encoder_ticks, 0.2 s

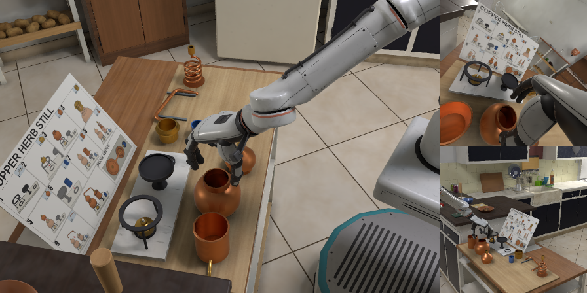R joints -50 18 108 -60 44 73, 520 405 915, 1 1 -100, 100 0 1, 89, tips 21 11 177, 34 121 178, 9 122 178, -14 57 94, -30 56 85. Torso joints 468. Camera 59 1012 1788, 41 -56 -72, -82 -56 -3
1484,2249,3277,1371,2552,2877,89,21,11,177,34,121,178,9,122,178,-14,57,94,-30,56,85,468

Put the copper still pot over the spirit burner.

1485,2250,3279,1372,2554,2875,89,21,10,177,34,121,178,9,122,178,-14,57,94,-30,55,85,468
